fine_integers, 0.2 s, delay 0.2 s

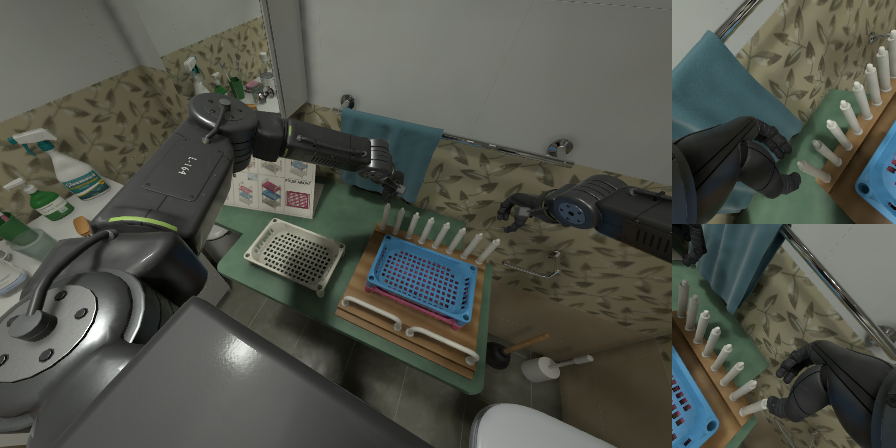R 643 -151 240, -1 0 -100, 94 34 -1, 25, tips 13 21 104, 20 59 105, 5 60 105, -8 33 55, -18 33 50. L 631 137 204, 0 0 -100, -97 23 0, 26, tips 13 -21 104, 20 -59 105, 5 -60 105, -8 -34 55, -18 -33 50. Base. Head 28 52. Camera 122 36 708, 54 29 -79, 47 -88 0
64290,-15123,23961,-17969,-25670,81,2545,1327,2117,10385,1955,5882,10503,516,5963,10461,-844,3347,5502,-1808,3316,4993,63141,13750,20370,19531,-24576,-31,2574,1302,-2113,10374,1954,-5883,10496,520,-6011,10465,-847,-3368,5489,-1798,-3286,4996,0,0,0,4950,9021

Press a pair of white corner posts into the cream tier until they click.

67115,-17773,17398,-16440,-26764,22,2841,1305,1885,10432,1982,5998,10551,516,6035,10516,-854,3423,5547,-1810,3325,5019,65374,13838,17640,19565,-24593,33,2900,1235,-1827,10471,2027,-6000,10542,520,-6023,10509,-844,-3384,5586,-1806,-3268,5045,-4,4,2,4950,9021
